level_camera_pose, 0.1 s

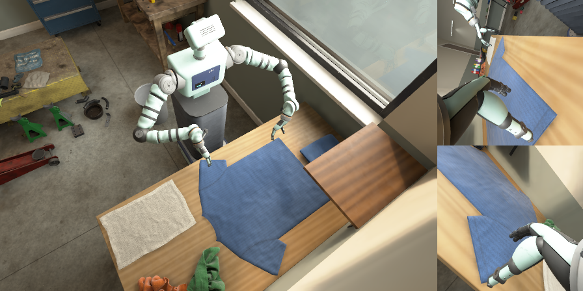R -43 1264 605, 0 100 1, 53 0 -85, 81, tips 13 -7 104, 18 85 105, 3 86 105. L 416 1265 774, 23 91 -36, 84 0 54, 81, tips 13 7 104, 18 -85 105, 3 -86 105. Base. Camera 1342, 2 88 48, 100 -3 0
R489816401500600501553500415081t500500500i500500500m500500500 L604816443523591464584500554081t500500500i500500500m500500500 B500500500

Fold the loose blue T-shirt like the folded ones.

R489819401500600500553500416059t500512500i500488500m500488500 L604819444523591464584500554059t500488500i500512500m500512500
